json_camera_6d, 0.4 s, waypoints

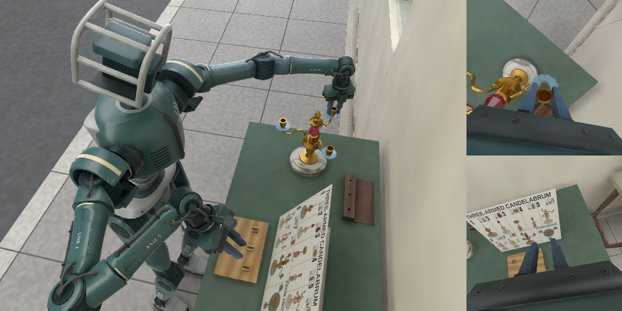R 15 237 958, 59 63 51, -26 74 -62, 25. L 406 -181 1520, -2 68 73, 98 -13 14, 27. Base. Camera 1254, -2 -65 -76
{"right": {"position": [0.015, 0.237, 0.958], "rotation": [0.762, -0.232, -0.604, -0.262, 0.743, -0.616], "gripper": 0.025}, "left": {"position": [0.406, -0.181, 1.520], "rotation": [-0.190, -0.723, 0.664, 0.982, -0.128, 0.142], "gripper": 0.027}, "base": [0.000, 0.000, 0.000]}

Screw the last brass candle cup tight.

{"right": {"position": [0.015, 0.237, 0.958], "rotation": [0.762, -0.232, -0.604, -0.262, 0.743, -0.616], "gripper": 0.025}, "left": {"position": [0.405, -0.181, 1.520], "rotation": [0.652, -0.553, 0.519, 0.758, 0.489, -0.431], "gripper": 0.017}, "base": [0.000, 0.000, 0.000]}
